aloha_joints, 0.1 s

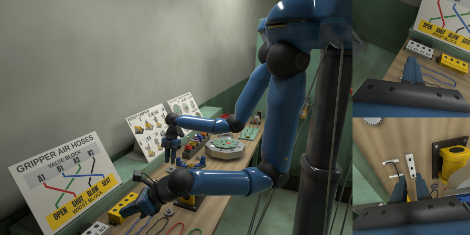R joints -7 17 82 10 -95 -68, 546 -121 955, 4 17 -98, -97 23 0, 24. L joints 33 -4 107 29 -56 144, 538 404 1040, 82 5 -57, 5 -100 0, 0. Torso joints 832. Base. Camera 202 970 1542, 26 -92 -29, -97 -26 -3
[0.575, -0.070, 1.868, 0.514, -0.972, 2.513, 0.00, -0.124, 0.301, 1.427, 0.166, -1.666, -1.195, 0.26, 0.832, 0.000, 0.000, 0.000]

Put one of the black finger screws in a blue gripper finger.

[0.575, -0.070, 1.869, 0.514, -0.972, 2.513, 0.00, -0.123, 0.301, 1.428, 0.166, -1.667, -1.196, 0.26, 0.832, 0.000, 0.000, 0.000]
